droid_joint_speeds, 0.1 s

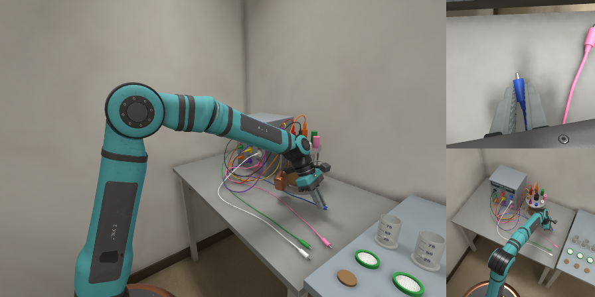R joints -14 14 102 -32 58 -92, 805 79 806, 26 -39 -88, -85 -53 -1, 12. Base. Camera 345 -469 1251, 19 93 -31, 97 -22 -7

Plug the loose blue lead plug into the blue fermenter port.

[0.15, -0.12, -0.35, 0.81, 0.39, -0.45, 1.00, 0.000, 0.000, 0.00]
